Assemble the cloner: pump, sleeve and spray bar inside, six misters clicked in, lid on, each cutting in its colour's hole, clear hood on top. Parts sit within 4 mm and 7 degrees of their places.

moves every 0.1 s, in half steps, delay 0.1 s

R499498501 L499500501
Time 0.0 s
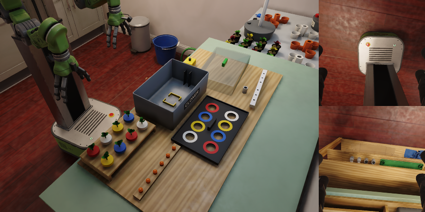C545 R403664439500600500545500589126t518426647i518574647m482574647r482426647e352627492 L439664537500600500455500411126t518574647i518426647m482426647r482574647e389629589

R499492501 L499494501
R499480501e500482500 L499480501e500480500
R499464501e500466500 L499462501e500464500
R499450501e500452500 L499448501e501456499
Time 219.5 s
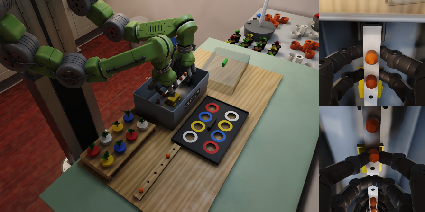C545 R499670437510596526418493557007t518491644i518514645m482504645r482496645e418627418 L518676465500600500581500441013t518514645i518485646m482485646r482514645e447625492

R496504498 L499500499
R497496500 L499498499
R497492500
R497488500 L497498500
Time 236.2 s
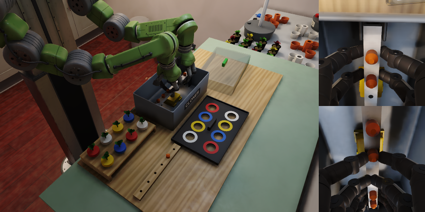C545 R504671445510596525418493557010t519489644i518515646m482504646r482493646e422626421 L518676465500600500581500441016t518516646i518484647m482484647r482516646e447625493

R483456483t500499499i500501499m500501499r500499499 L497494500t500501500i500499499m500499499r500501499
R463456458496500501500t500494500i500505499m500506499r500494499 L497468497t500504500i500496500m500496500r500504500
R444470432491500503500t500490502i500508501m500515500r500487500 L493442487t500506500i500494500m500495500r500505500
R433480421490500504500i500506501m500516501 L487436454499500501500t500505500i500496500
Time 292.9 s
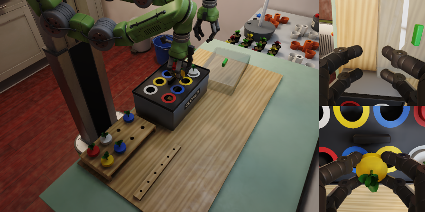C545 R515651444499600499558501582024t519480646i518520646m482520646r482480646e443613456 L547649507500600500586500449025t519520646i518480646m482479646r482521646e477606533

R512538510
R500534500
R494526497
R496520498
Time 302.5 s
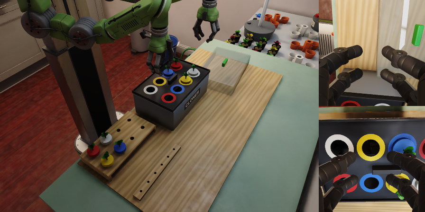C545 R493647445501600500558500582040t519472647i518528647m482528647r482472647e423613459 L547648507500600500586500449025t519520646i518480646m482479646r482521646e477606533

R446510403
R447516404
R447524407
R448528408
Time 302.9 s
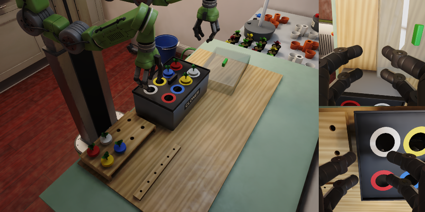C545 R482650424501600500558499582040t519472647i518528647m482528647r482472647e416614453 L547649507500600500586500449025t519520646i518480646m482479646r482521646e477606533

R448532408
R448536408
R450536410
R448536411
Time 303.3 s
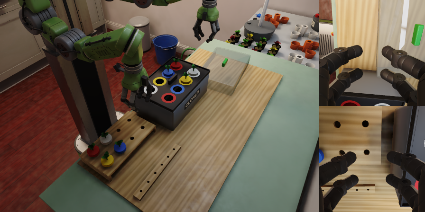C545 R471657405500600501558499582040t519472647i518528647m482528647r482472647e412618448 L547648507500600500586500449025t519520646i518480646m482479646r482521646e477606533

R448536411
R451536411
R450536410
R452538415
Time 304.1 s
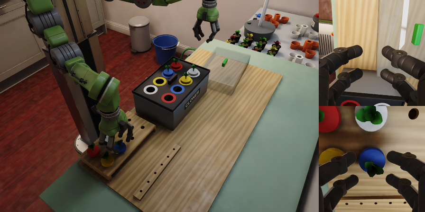C545 R455676375500600501558499582040t519472647i518528647m482528647r482472647e409625436 L547648507500600500586500449025t519520646i518480646m482479646r482521646e477606533

R500522503
R500514503
R499508501
hold
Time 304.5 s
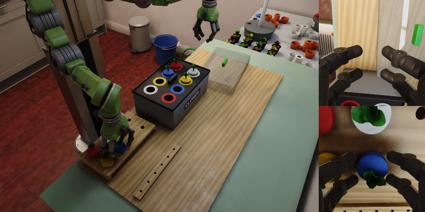C545 R456680375500600500558500582040t519472647i518528647m482528647r482472647e409627436 L547648507500600500586500449025t519520646i518480646m482479646r482521646e477606533

hold
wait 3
R498498504
Re500454500
R500498503
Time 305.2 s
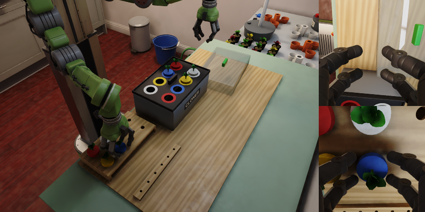C545 R456681376500600500558500582040t519472647i518528647m482528647r482472647e409627436 L547648507500600500586500449025t519520646i518480646m482479646r482521646e477606533

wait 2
R499500501t500503500i500497500m500497500r500503500
R500502500t500505500i500495500m500495500r500505500
Rt500505500i500495500m500495500r500505500
Rt500505500i500495500m500495500r500505500
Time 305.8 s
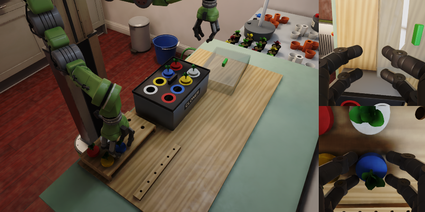C545 R456681376500600500558500582035t519475647i518526647m482526647r482474647e409627436 L547648507500600500586500449025t519520646i518480646m482479646r482521646e477606533

Rt500505500i500495500m500495500r500505500
R497494503t500505500i500495500m500495500r500505500
R498470504t500501499i500498499m500498499r500502499
R505444509t500504498i500493497m500493497r500506497
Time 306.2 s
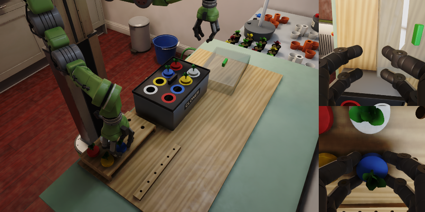C545 R456681376500600500558500582027t519479647i518522647m482522647r482479647e409627436 L547648507500600500586500449025t519520646i518480646m482479646r482521646e477606533

R526430530t500508497i500488496m500488496r500511496
R548434553t500510497i500486496m500486496r500514496
R562442571m500487496
R568448577i500487496
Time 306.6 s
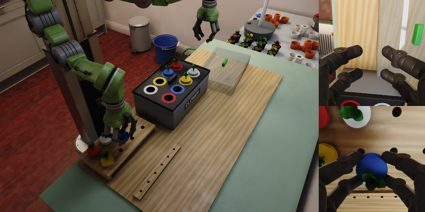C545 R459670380500600499558500582025t519480646i518521646m482520646r482480646e411623438 L547648507500600500586500449025t519520646i518480646m482479646r482521646e477606533

R568454577
R568454577
R568454577t499507498i500489497m500490497r500510497
R568458577t499506498i500490497m500491497r500509497
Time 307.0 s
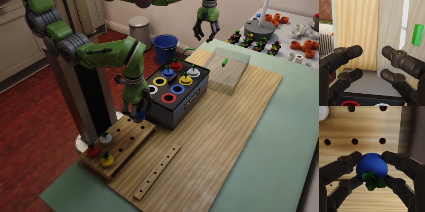C545 R474659395500600499558501582024t519480646i518520646m482520646r482480646e417619442 L547649507500600500586500449025t519520646i518480646m482479646r482521646e477606533

R570464579i500491497m500492497
R572470581
R573480582r500508497
R573490582
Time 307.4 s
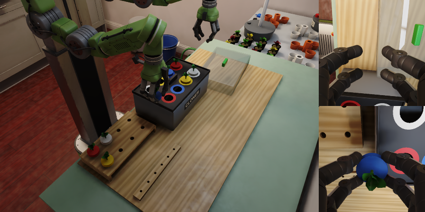C545 R491651414500600499558501582025t519480646i518521647m482520646r482480646e425614446 L547648507500600500586500449025t519520646i518480646m482479646r482521646e477606533

R573500582501502499500t500508497i500489496m500489496r500510496
R569506578t500509497i500487496m500488496r500512496
R550522558m500487496
R527538535
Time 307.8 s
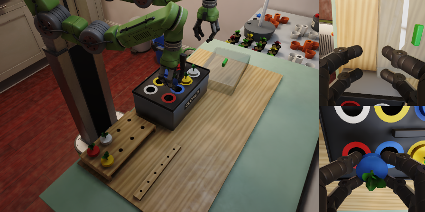C545 R507650431499600500558501581024t519480646i518521646m482520646r482480646e436613451 L547649507500600500586500449025t519520646i518480646m482479646r482521646e477606533

R510540513r500512496
R500534503
R496526498t499507497i500489496m500490497r500510497
R496522498t499506498i500491497m500492498r500508498
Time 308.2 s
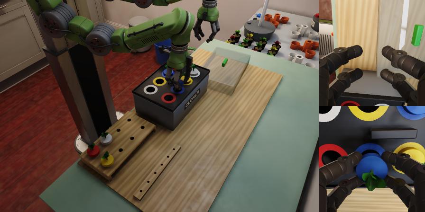C545 R511658435500600500558500581024t519480646i518520646m482520646r482480646e439617452 L547649507500600500586500449025t519520646i518480646m482479646r482521646e477606533

R496516498
R497510497
Rt500507498m500491497r500510497
hold
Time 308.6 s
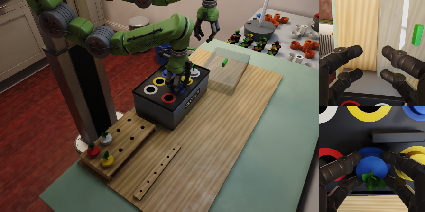C545 R511662435500600500558500581025t518480646i518520646m482520646r482480646e438619452 L547648507500600500586500449025t519520646i518480646m482479646r482521646e477606533

R497498500
Rm500492498r500509498
hold
hold
hold
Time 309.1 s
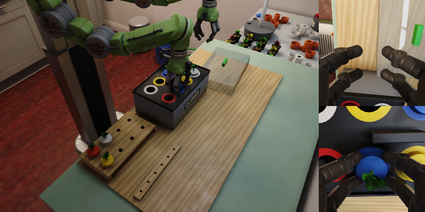C545 R511662435500600500558500581025t519480646i518520646m482520646r482480646e438620452 L547649507500600500586500449025t519520646i518480646m482479646r482521646e477606533

R496498498
hold
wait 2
R497500500t500503499i500495499m500496499r500504499
Rt500499500i500499500m500499500r500501500
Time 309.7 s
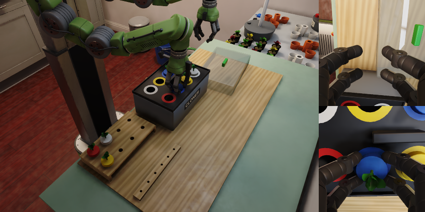C545 R511662435500600500558500581025t519480646i518521646m482520646r482480647e438620452 L547649507500600500586500449025t519520646i518480646m482479646r482521646e477606533

Ri500501500m500501500r500499500
Rt500499500i500502500m500502500r500498500
Rt500498500i500502500m500502500r500498500
R497496500t500497500i500503500m500503500r500497500
R497474500t500494500i500506500m500507500r500493500
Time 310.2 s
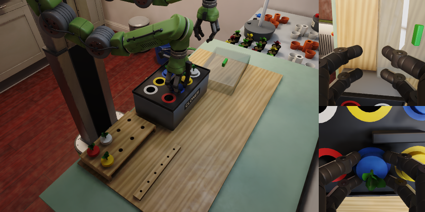C545 R511662435500600500558500581029t519478647i518523647m482522647r482478647e438620452 L547649507500600500586500449025t519520646i518480646m482479646r482521646e477606533

R494446497m500506500
R481428483i500503500m500503500r500497500
R461432462
R443458441
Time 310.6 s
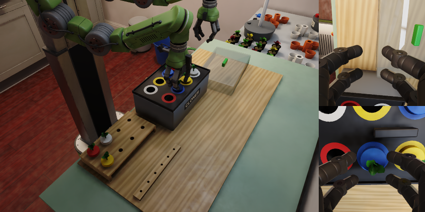C545 R510653434500600500558500581040t519472647i518528647m482528647r482472647e438615452 L547649507500600500586500449025t519520646i518480646m482479646r482521646e477606533

R431492425
R426516419
R427522418
R428524419
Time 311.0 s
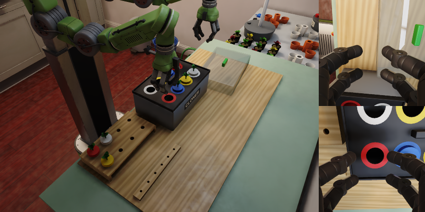C545 R497649420501600500558499581041t519472647i518528647m482528647r482472647e429614447 L547648507500600500586500449025t519520646i518480646m482479646r482521646e477606533

R427526420499498501500
R427528423
R427526420
R428526422
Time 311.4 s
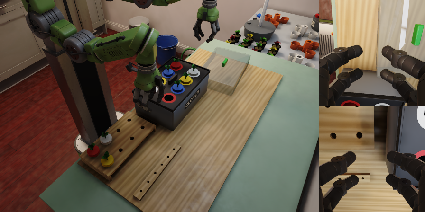C545 R482655403500600500558500582041t519472647i518528647m482528647r482472647e421618442 L547649507500600500586500449025t519520646i518480646m482479646r482521646e477606533

R428526422
R428528422
R428526422
R428526422
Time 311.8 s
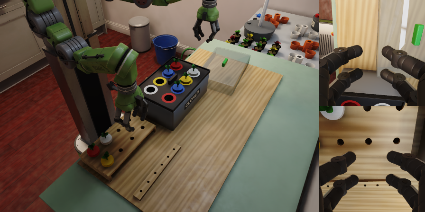C545 R467661386500600500558500582041t519472647i518528647m482528647r482472647e414621438 L547648507500600500586500449025t519520646i518480646m482479646r482521646e477606533

R428526422
R428528422
R434528428
R453540451
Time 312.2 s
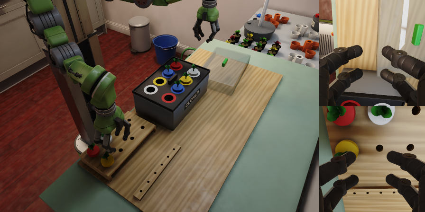C545 R453667369500600500558499582041t519472647i518528647m482528647r482472647e410623431 L547648507500600500586500449025t519520646i518480646m482479646r482521646e477606533

R475550477
R492548494
R499536501
R501524504
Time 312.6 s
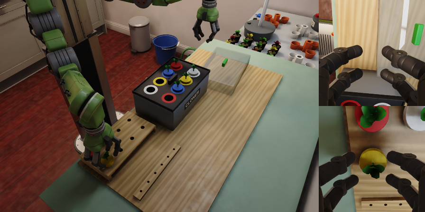C545 R446676362500600500558500582041t519472647i518528647m482528647r482472647e408625428 L547648507500600500586500449025t519520646i518480646m482479646r482521646e477606533

R500516503
R499506501
hold
hold
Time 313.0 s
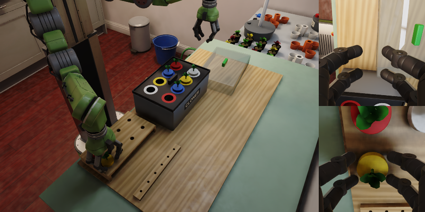C545 R446681362500600500558500582041t519472647i518528647m482528647r482472647e408627429 L547648507500600500586500449025t519520646i518480646m482479646r482521646e477606533

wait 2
R500500503
R501500504
Re501460499
hold
